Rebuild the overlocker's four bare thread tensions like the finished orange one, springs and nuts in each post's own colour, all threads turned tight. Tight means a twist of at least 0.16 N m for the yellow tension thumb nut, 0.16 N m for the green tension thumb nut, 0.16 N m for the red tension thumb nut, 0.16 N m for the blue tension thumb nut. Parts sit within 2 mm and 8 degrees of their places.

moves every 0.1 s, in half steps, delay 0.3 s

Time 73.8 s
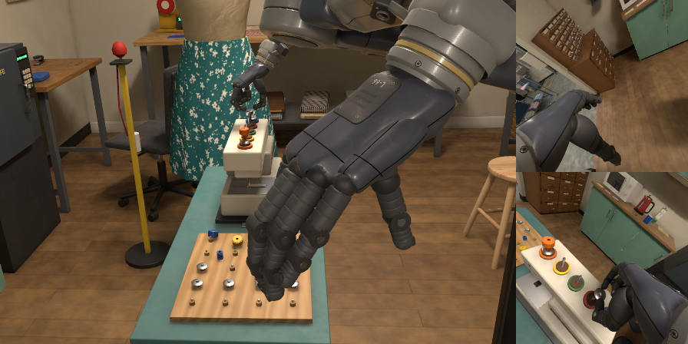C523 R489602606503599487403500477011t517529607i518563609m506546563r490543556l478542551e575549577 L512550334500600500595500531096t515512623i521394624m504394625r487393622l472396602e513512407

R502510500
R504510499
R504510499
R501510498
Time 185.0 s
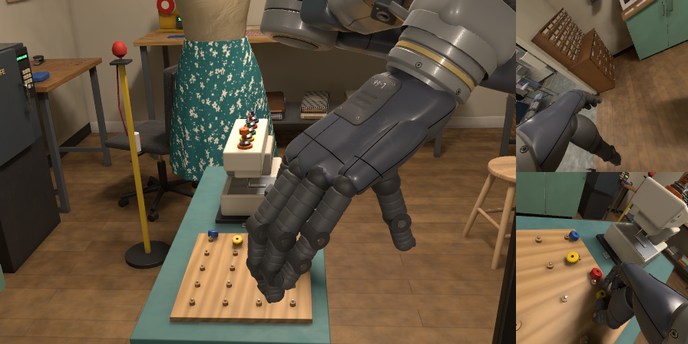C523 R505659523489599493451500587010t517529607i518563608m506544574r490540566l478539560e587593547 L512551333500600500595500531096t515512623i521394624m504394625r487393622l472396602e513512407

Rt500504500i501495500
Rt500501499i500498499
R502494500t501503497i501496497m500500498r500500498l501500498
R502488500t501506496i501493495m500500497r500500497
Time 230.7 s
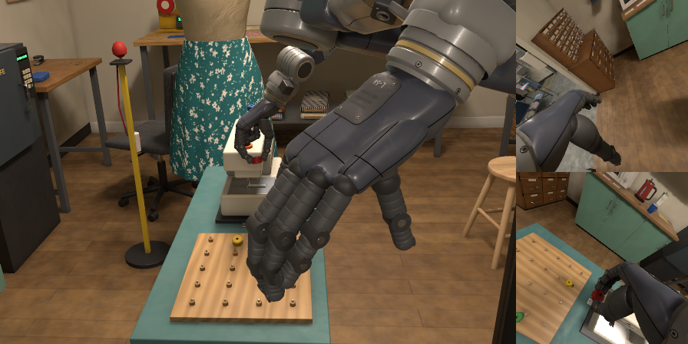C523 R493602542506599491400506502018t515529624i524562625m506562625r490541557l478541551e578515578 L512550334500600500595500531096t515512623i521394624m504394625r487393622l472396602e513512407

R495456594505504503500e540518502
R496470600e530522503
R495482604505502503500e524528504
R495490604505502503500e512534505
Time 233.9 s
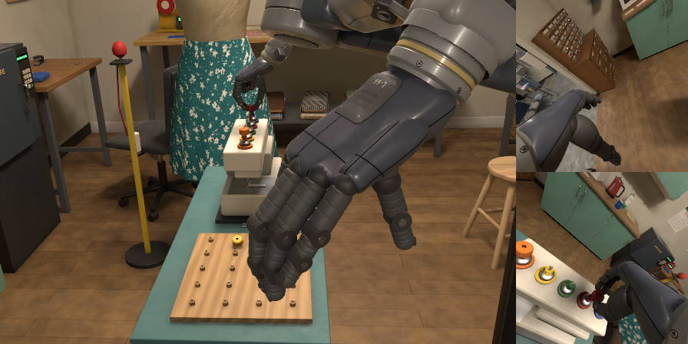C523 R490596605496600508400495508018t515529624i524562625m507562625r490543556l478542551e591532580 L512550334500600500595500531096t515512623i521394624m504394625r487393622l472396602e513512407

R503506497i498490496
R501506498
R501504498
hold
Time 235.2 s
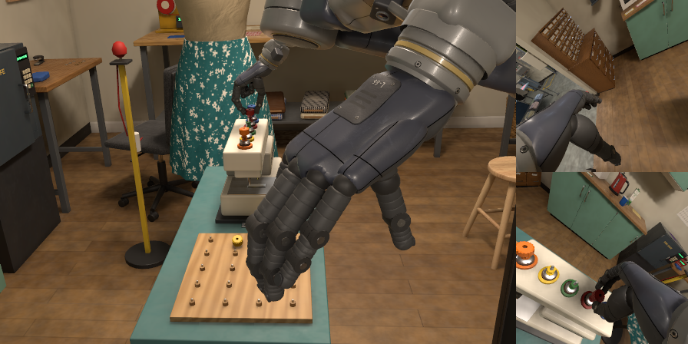C523 R490600605500600500400500508022t515527624i524564625m507563625r490543556l478542551e588536580 L512550334500600500595500531096t515512623i521394624m504394625r487393622l472396602e513512407

R513498519t500501500m500493498e496504501
R510500539t500501500m500490497e486504501
R507500546m499489496
R488500536m499489496
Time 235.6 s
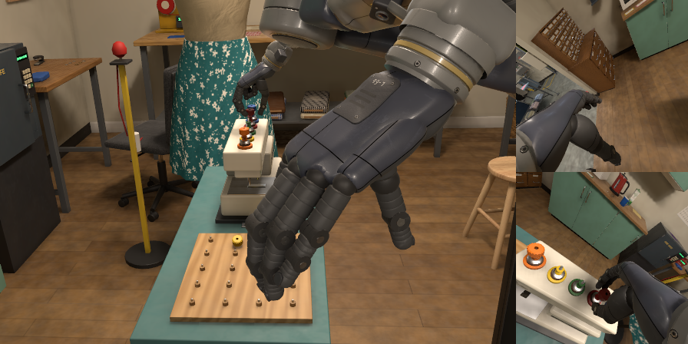C523 R492600603500600500400500507028t515526624i524566625m507573627r490543556l478542551e591536580 L512551333500600500595500531096t515512623i521394624m504394625r487393622l472396602e513512407

R469500516i499493499m499497499
R471498485m500503501
R486496462i500501500m500506502r500499502l500499504
R496496453m500505502r500498506l500499503
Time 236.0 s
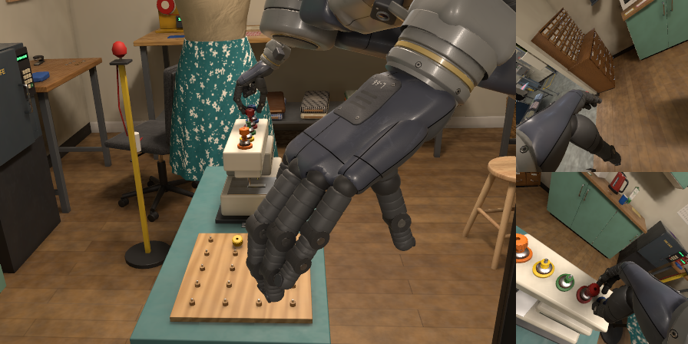C523 R489600610500600499400500508023t515526624i524566625m506561623r490543556l478542551e585537580 L512550334500600500595500531096t515512623i521394624m504394625r487393622l472396602e513512407

R500496451m500503501l500500503e508484500
R517496463t507506500l500500502e523486500
R538498486t505507499e536494497
R534500514t501501500r500500502e526506498
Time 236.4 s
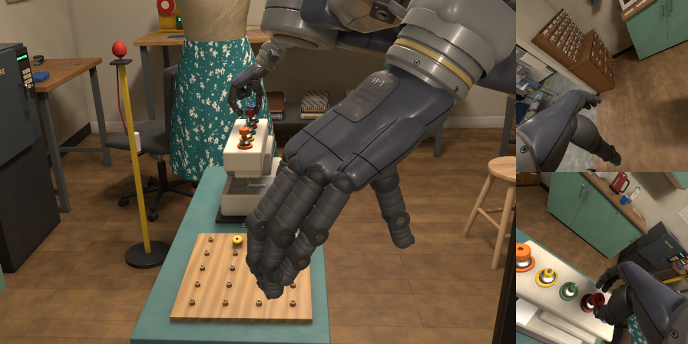C523 R487600602500600500400500508031t512521625i524567625m506567625r490541561l478541554e586535580 L512550334500600500595500531096t515512623i521394624m504394625r487393622l472396602e513512407

R517496535i500501500l500500502e500506500
R512502547t499499500r500500502
R505500546t499499500m499494498
R486500533m499494498l501499501
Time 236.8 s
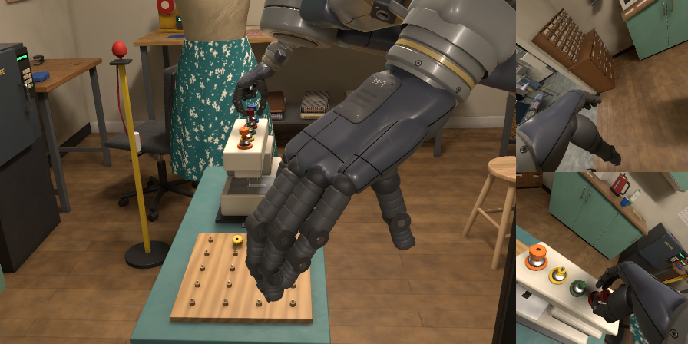C523 R492600604500600500400500507029t516526624i525569625m507573626r490541563l478541557e591535580 L512551333500600500595500531096t515512623i521394624m504394625r487393622l472396602e513512407

R466500513i498494499m500499500
R471498485r500499501
R487498464i500499500l500499501
R496496453i500501500m500501500r500500501e508484500
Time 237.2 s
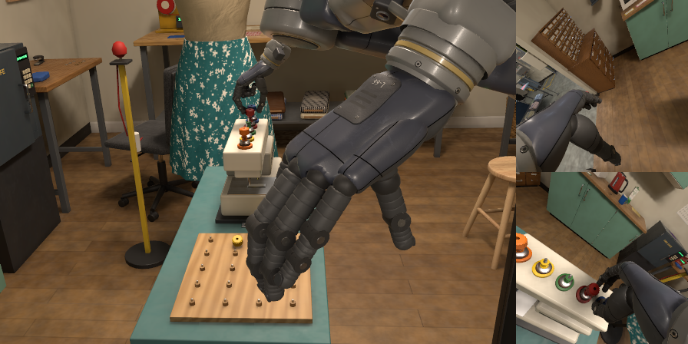C523 R488600610500600499400500508026t515526624i524568625m506567625r490541564l478540558e585538580 L512550334500600500595500531096t515512623i521394624m504394625r487393622l472396602e513512407

R502496450e511482501
R519496462t507506500e524488498
R537500484t505507499l501500500e538498497
R533498514t501502500e522502498
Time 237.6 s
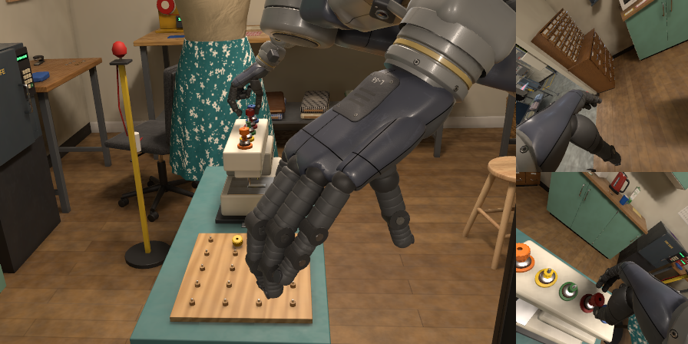C523 R487600602500600500400500508032t512520625i524568625m506568625r490540565l478539559e586535580 L512550334500600500595500531096t515512623i521394624m504394625r487393622l472396602e513512407

R519502532t499500500e502512500
R512500547e490512501
R506502548m499494499
R486502533m499494499
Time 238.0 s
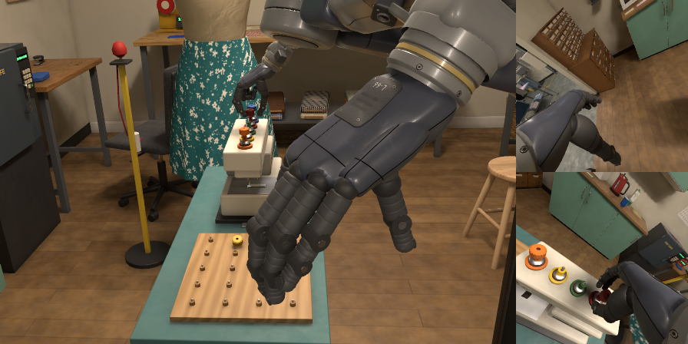C523 R492600604500600500400500507030t516526624i524569625m507573626r490540566l479539559e591535580 L512550333500600500595500531096t515512623i521394624m504394625r487393622l472396602e513512407

R466498513i499494499m500499500
R471498483
R486496462i500499500
R496496453e510486499
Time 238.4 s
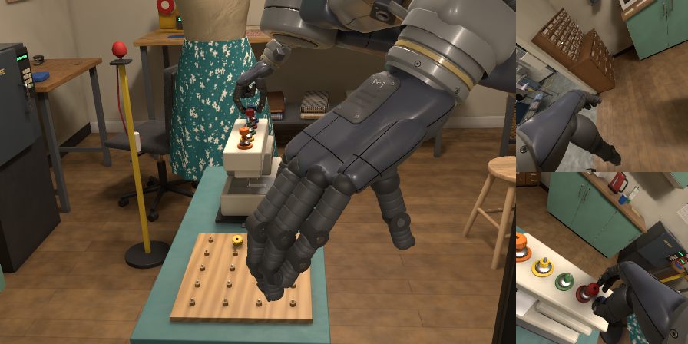C523 R489601610500600500400500508027t515526624i524568625m506567625r490540566l479539559e585538580 L512550334500600500595500531096t515512623i521394624m504394625r487393622l472396602e513512407

R502498450t505503500i500501500e511482501
R519496462t508506500
R537498484t506507499
R533496514t501502500
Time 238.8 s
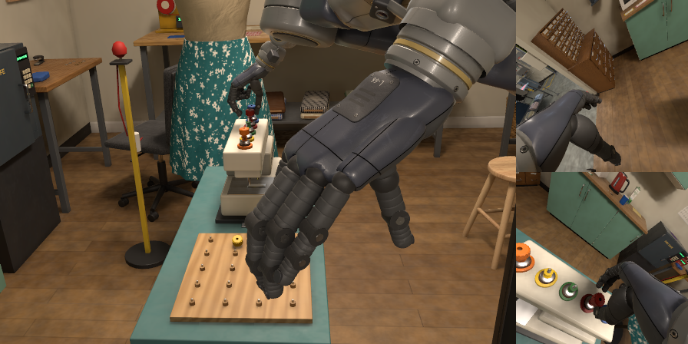C523 R487601602500600500400500508032t512521625i524567625m506568625r490540566l479539559e586535580 L512550334500600500595500531096t515512623i521394624m504394625r487393622l472396602e513512407

R519500534t499500500
R512500547t498499500
R505502546m499494498e482508501
R486502533i499496500m499494499e467504500
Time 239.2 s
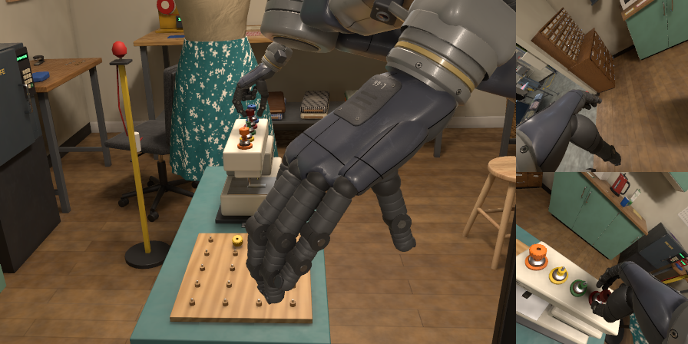C523 R492600603500600500400500507029t516527624i524568625m507573626r490540566l479539559e591536580 L512551333500600500595500531096t515512623i521394624m504394625r487393622l472396602e513512407

R468502512m500499500e457504501
R471500483e473498501
R487496464e498490500
R496496453m500501500e506484500
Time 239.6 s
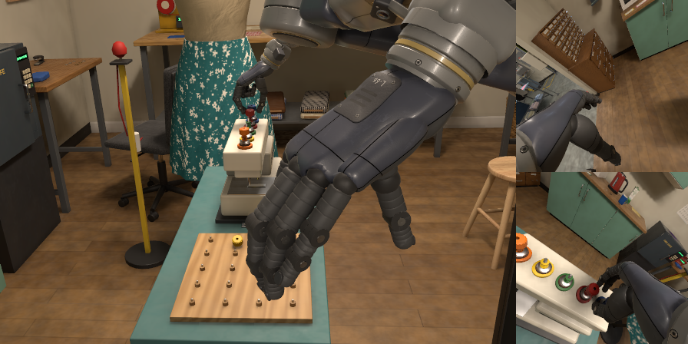C523 R489601610500600500400500508026t515526624i524568625m506567625r490540566l479539559e585537580 L512550334500600500595500531096t515512623i521394624m504394625r487393622l472396602e513511407

R500496451
R519496462t507506500i500501500
R538498486t505507500
R533498516t501502500
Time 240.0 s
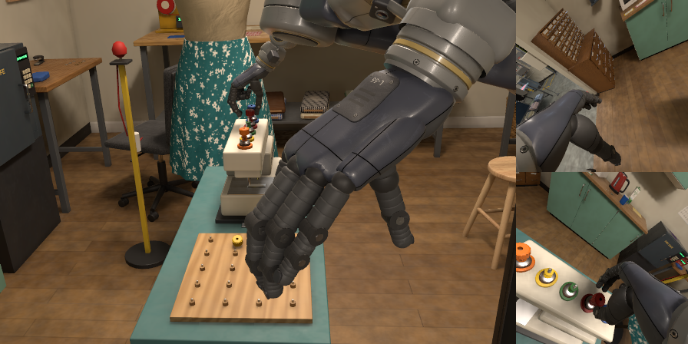C523 R487601602500600500400500508032t512521625i524567625m506568625r490540566l479539559e586535580 L512550334500600500595500531096t515512623i521394624m504394625r487393622l472396602e513511407

R517498535t499500500
R512500547
R509502545t499499500m499493499e488506501
R510500531i499496500m500494499
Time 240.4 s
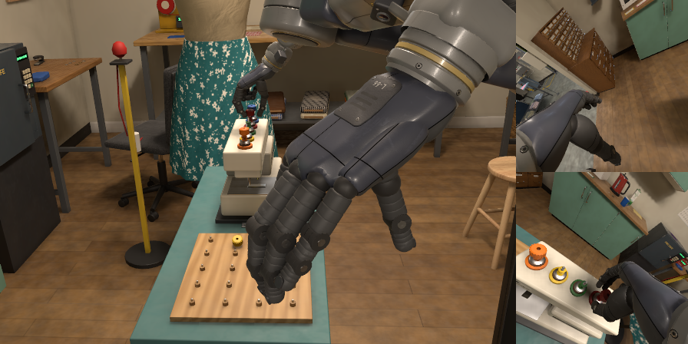C523 R492600603500600500400500507029t516527624i524568625m507573626r490540566l479539559e591536579 L512551333500600500595500531096t515512623i521394624m504394625r487393622l472396602e513511407

Ri499493499m500499500
Ri499492499
Ri499492498
Ri499491498m500501500
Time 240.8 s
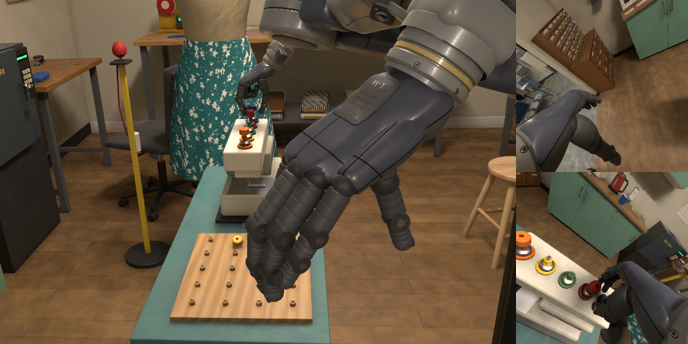C523 R493601610500600500400500508029t515526624i524573626m506567625r490540566l479539559e590537580 L512550334500600500595500531096t515512623i521394624m504394625r487393622l472396602e513512407

Ri499491498
Ri499491498
R491498498i499490498
R469498500i499490498
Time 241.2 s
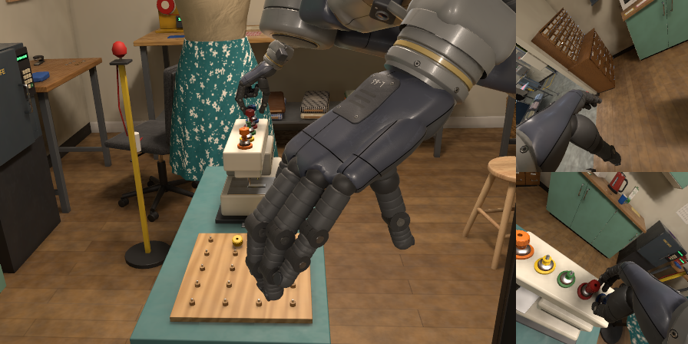C523 R493601610500600500400500508029t515526624i524571626m506568625r490540566l479539559e590537580 L512550334500600500595500531096t515512623i521394624m504394625r487393622l472396602e513512407

R466498488
R480498470i500501500
R494498458i501505501
R497498449i501506501e508484500
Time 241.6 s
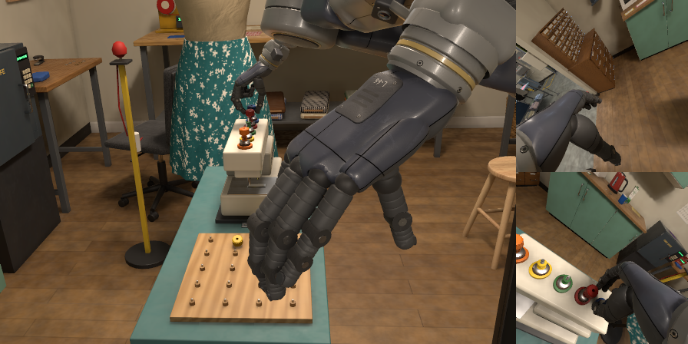C523 R488601609500600500400500508024t515526624i523562624m506568625r490540566l479539559e584537580 L512550334500600500595500531096t515512623i521394624m504394625r487393622l472396602e513512407

R510496456t507505500e516482500
R533496475t507507499e533488500
R540500502t502503500
R523498527t499500500
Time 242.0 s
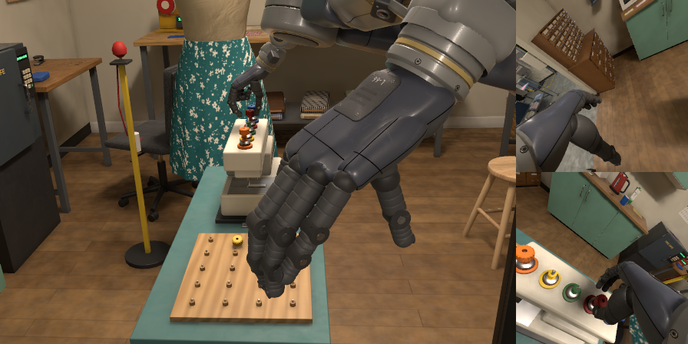C523 R488601601500600500400500508029t514524625i524567625m506568625r490540566l479539559e587534580 L512550334500600500595500531096t515512623i521394624m504394625r487393622l472396602e513511407

R511498545
R508500549m499494498
R495500538m499493498
R472500521m500498500e459504500
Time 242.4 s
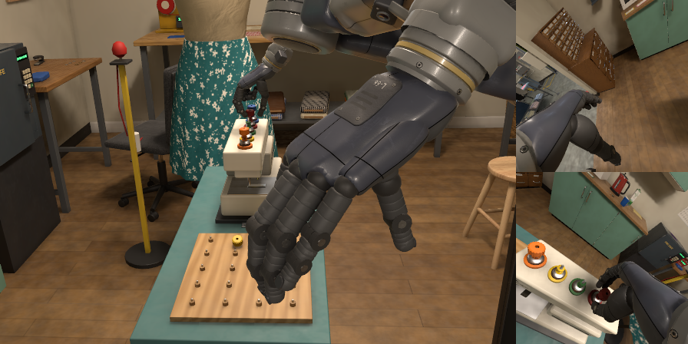C523 R492601604500600500400500507030t515526624i524569625m507573627r490540566l479539559e590536580 L512550333500600500595500531096t515512623i521394624m504394625r487393622l472396602e513513407

R466498494i499495500e463496499
R480498470i499499500m500501500e486490501
R495500456e504486501
R497498449i500501500
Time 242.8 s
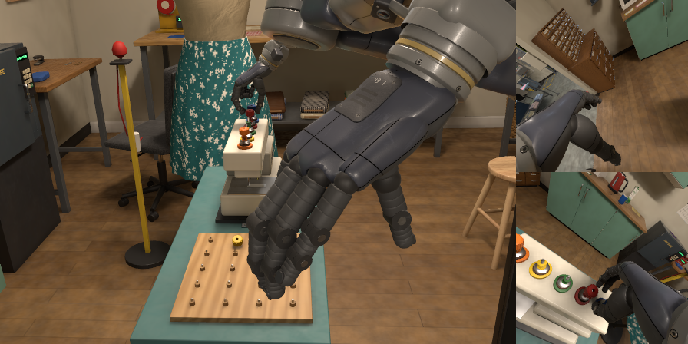C523 R488601609500600500400500508027t515526624i524568625m506567625r490540566l479539559e584537580 L512550334500600500595500531096t515512623i521394624m504394625r487393622l472396602e513511407

R510496456t506505499
R533498475t507508499
R538496505t502503499
R523498527t499500500
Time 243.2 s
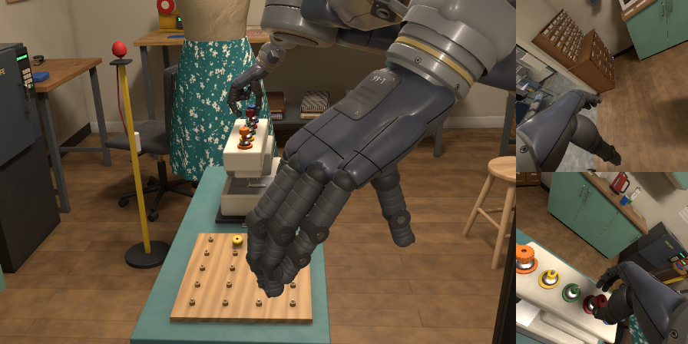C523 R488601601500600500400500508029t514523625i523568625m506568625r490540566l479539559e587534580 L512550334500600500595500531096t515512623i521394624m504394625r487393622l472396602e513512407

R513500542
R510500549m499495499
R495500538m500493499
R472500521i499494499m500497499e453500504
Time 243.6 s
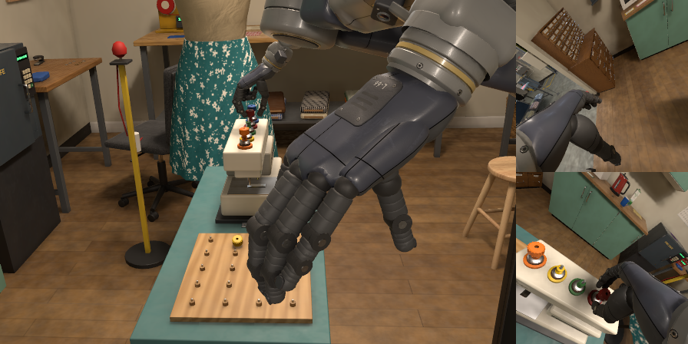C523 R492601604500600500400500507030t515526624i524570626m507573626r490540566l479539559e590536579 L512551333500600500595500531096t515512623i521394624m504394625r487393622l472396602e513512407

R465498492m501500500
R480496470i500499500m500501500
R495496456
R497498449t504502500
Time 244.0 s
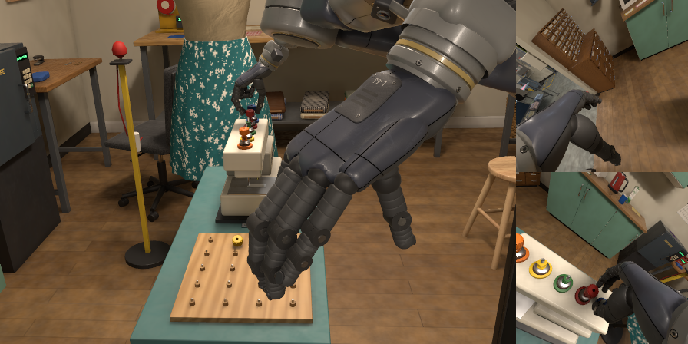C523 R487601609500600500400500508027t513525624i524567625m507567625r490540566l479539559e584537580 L512550334500600500595500531096t515512623i521394624m504394625r487393622l472396602e513512407

R512498456t507504500
R533496475t507507500e534490497
R538498505t502503500e531494498 Le499502504
R523500527t499501500
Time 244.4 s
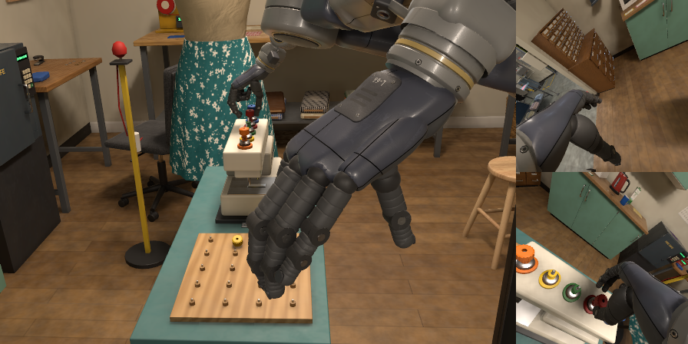C523 R488601601500600500400500508029t514524624i524568625m506567625r490540566l479539559e587535580 L512550334500600500595500531096t515512623i521394624m504394625r487393622l472396602e513512407

R513502542t499499500
R511500551t499499500
R495500538m499493499
R473500523m500498500
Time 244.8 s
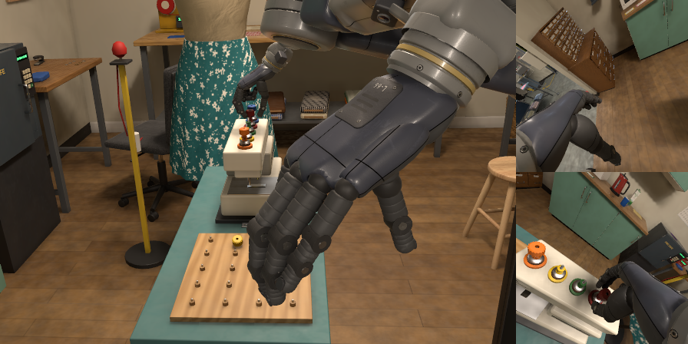C523 R492601604500600500400500507030t516526624i524569626m507573626r490540566l479539559e590536580 L512551333500600500595500531096t515512623i521394624m504394625r487393622l472396602e513512407

R466500494i499495499
R480498468i500499500m500501500e486486501
R493496456
R497496449t503502500i500501500
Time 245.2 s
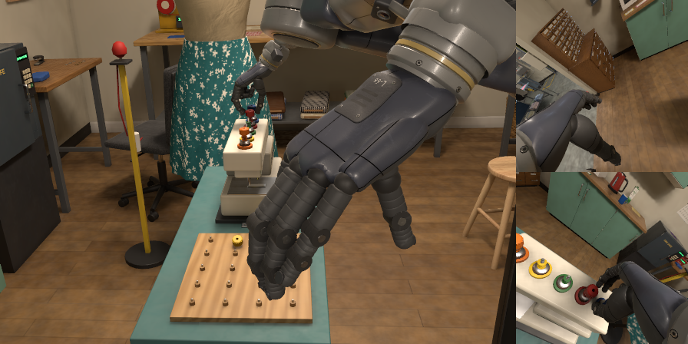C523 R488601609500600499400500508027t515526624i524568625m506567625r490540566l479539559e584538580 L512550334500600500595500531096t515512623i521394624m504394625r487393622l472396602e513512407

R512496456t506505500
R533496475t506508499
R538498505t502503500
R524500529t500501500e512504497
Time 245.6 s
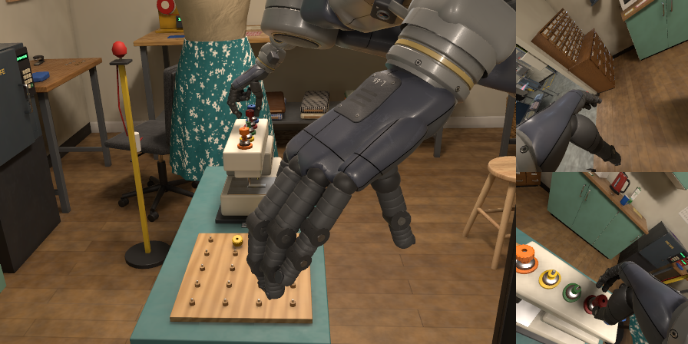C523 R488601601500600500400500508029t514523625i524568625m506568625r490540566l479539559e587535580 L512550334500600500595500531096t515512623i521394624m504394625r487393622l472396602e513512407

R513500542t499499500 Le499504502
R510502549
R495502538m499493498e472506503
R470496522i499494499m500497499
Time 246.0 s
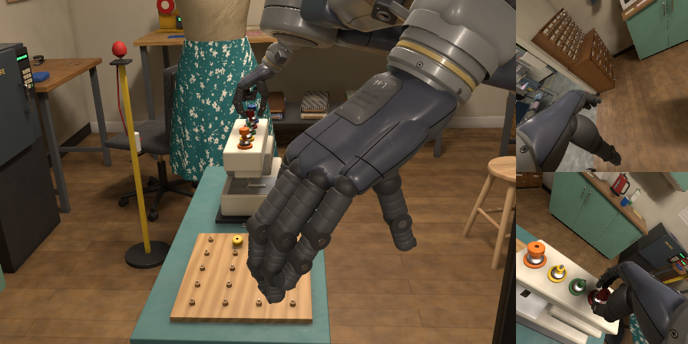C523 R492601604500600500400500507030t516526624i524570626m507573627r490540566l479539559e590536579 L512551333500600500595500531096t515512623i521394624m504394625r487393622l472396602e513511407

R466496494i499495499m501500500
R482498469i500499500m500501500
R495498456
R497496449m500501500
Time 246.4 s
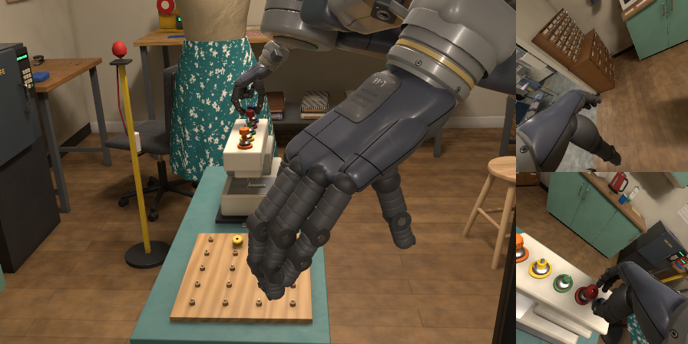C523 R487601609500600500400500508027t514525624i524567625m507567625r490540566l479539559e584537580 L512550334500600500595500531096t515512623i521394624m504394625r487393622l472396602e513512407

R512496456t506505500
R533498475t506508499e534492497
R538500505t502503500e531496498
R524500529t499500500
